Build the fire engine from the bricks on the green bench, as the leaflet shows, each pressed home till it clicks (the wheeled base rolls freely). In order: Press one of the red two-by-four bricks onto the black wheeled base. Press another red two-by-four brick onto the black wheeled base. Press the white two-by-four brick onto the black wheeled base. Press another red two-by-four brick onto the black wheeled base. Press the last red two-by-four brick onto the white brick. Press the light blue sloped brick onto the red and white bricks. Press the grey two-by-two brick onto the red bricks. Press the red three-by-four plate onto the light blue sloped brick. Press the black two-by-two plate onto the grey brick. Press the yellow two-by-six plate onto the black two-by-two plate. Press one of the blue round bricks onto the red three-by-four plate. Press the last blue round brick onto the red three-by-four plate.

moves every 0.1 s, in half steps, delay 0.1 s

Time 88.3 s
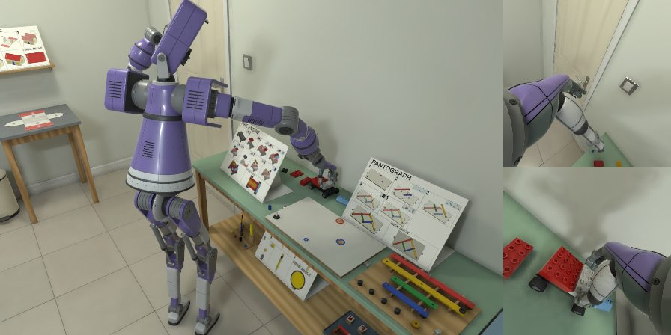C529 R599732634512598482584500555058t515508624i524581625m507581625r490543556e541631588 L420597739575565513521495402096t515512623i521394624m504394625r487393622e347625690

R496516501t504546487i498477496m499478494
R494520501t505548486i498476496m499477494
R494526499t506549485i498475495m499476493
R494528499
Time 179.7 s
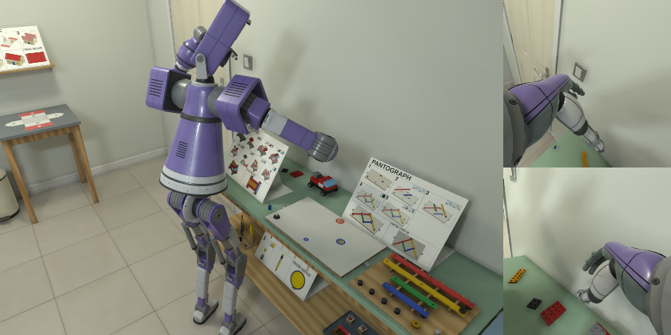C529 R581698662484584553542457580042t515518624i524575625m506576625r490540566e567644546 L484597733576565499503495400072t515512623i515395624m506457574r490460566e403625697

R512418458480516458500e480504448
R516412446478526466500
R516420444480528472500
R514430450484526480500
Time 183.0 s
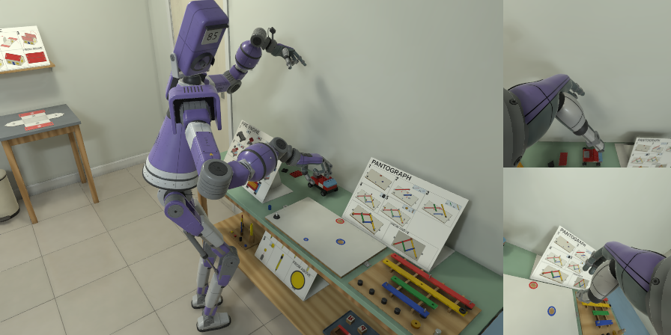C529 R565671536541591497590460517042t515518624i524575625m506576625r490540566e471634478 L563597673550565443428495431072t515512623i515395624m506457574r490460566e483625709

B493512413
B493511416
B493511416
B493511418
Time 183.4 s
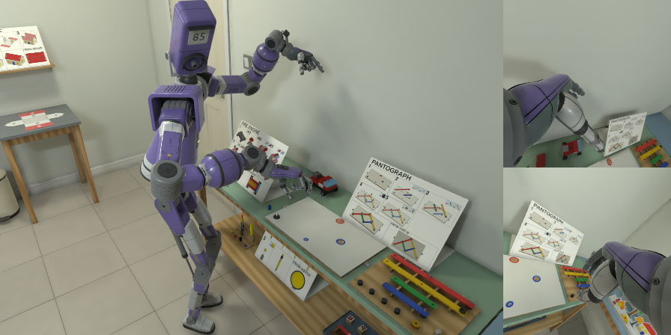C529 R541671511539591486592460494042t515518624i524575625m506576625r490540566e436634479 L575597644534565432413495451072t515512623i515395624m506457574r490460566e506625699

B493511419
B494510420
B494510424
B494509429
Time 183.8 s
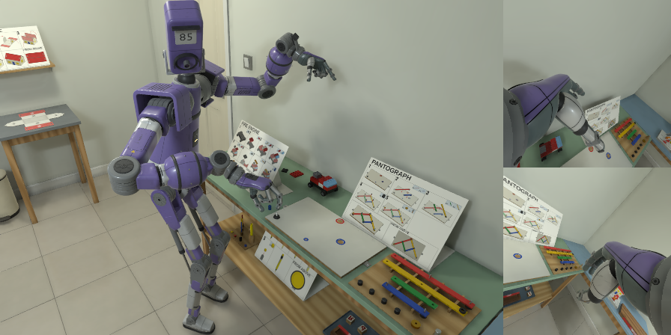C529 R515671494535591478587460472042t515518624i524575625m506576625r490540566e405634488 L578597615517565426404495473072t515512623i515395624m506457574r490460566e525625685

B494509433
B494508437
B495508441
B495507445
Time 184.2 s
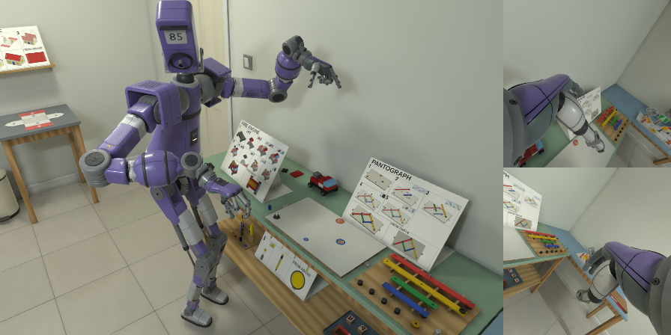C529 R490670485530591471580460456042t515518624i524575625m506576625r490540566e381634500 L576597591502565424400495492072t515512623i515395624m506457574r490460566e538625670

B496506450
B496505455
B497505462
B497505468
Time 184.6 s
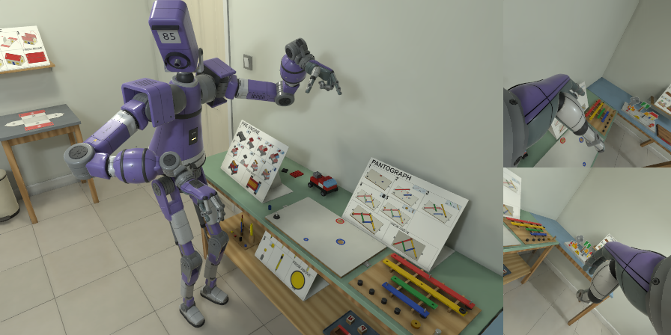C529 R474671481526591468574460446042t515518624i524575625m506576625r490540566e369634509 L573597576493565425400495505072t515512623i515395624m506457574r490460566e543625661

B497504473
B498502479
B499501485
B500501492
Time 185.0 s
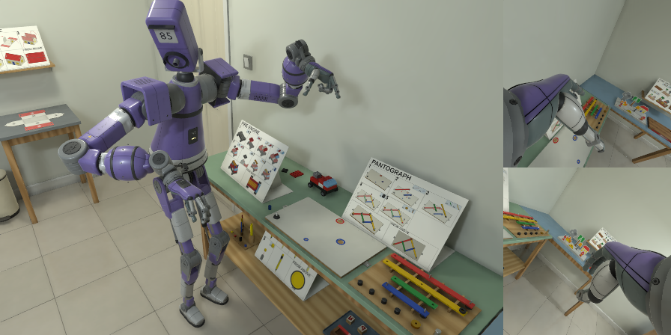C529 R464670480523591466570460441042t515518624i524575625m506576625r490540566e360634517 L569597567487565425401495512072t515512623i515395624m506457574r490460566e547625652

hold
hold
hold
hold
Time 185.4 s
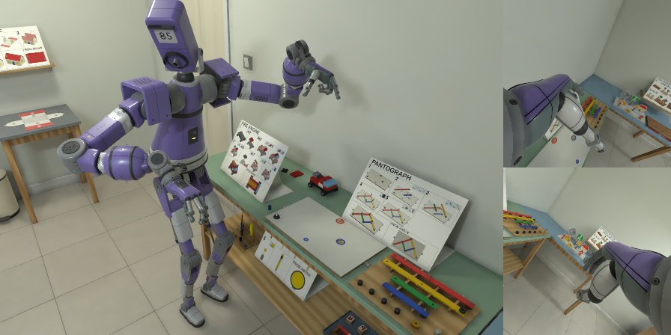C529 R463671480523591466570460440042t515518624i524575625m506576625r490540566e360634518 L569597567487565425401495513072t515512623i515395624m506457574r490460566e548625652

hold
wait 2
E501500
E510501
E530501
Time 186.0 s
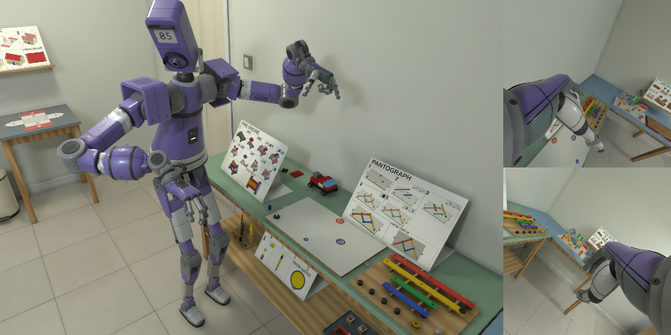C529 R463671480523591466570460440042t515518624i524575625m506576625r490540566e360634518 L569597567487565425401495513072t515512623i515395624m506457574r490460566e548625652

E557502
E585502
E612502
E635503
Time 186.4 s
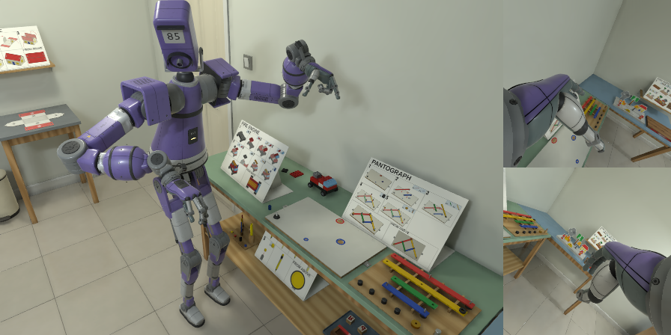C529 R463671480523591466570460440042t515518624i524575625m506576625r490540566e360634518 L569597567487565425401495513072t515512623i515395624m506457574r490460566e548625652

E653503
E665504
E671504
E671504
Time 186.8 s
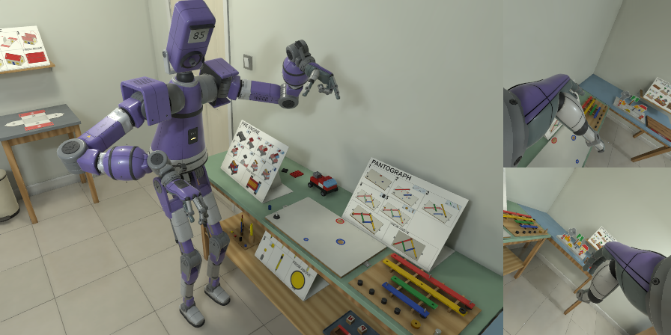C529 R463671480523591466570460440042t515518624i524575625m506576625r490540566e360634518 L569597567487565425401495513072t515512623i515395624m506457574r490460566e548625652

E664504
E650503
E630503
E606502
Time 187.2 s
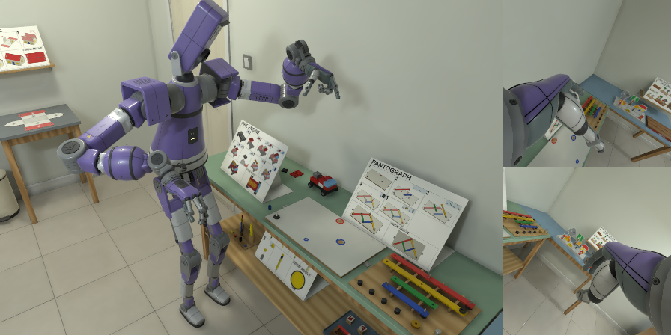C529 R463671480523591466570460440042t515518624i524575625m506576625r490540566e360634518 L569597567487565425401495513072t515512623i515395624m506457574r490460566e548625652

E578502
E548501
hold
hold
